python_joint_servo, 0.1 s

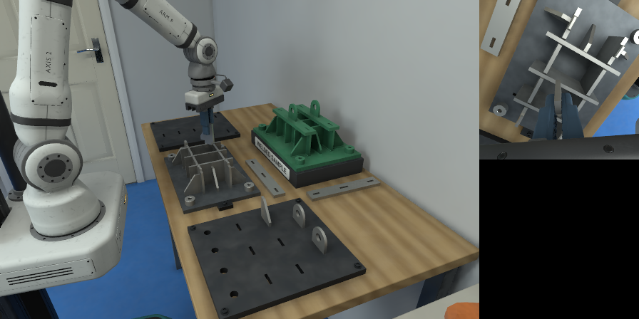R joints -27 10 122 -1 48 76, 427 185 142, 1 -1 -100, -74 -67 0, 6. Torso joints 484. Base. Camera 336 -709 527, 17 86 -48, 98 -22 -3
arm.servo_j([-0.473, 0.183, 2.121, -0.016, 0.836, 1.324])
arm.gripper.move(0.006)
torso.move(0.484)
base.move(0.000, 0.000, 0.000)

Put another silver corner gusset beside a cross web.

arm.servo_j([-0.594, 0.221, 2.079, -0.004, 0.842, 1.751])
arm.gripper.move(0.000)
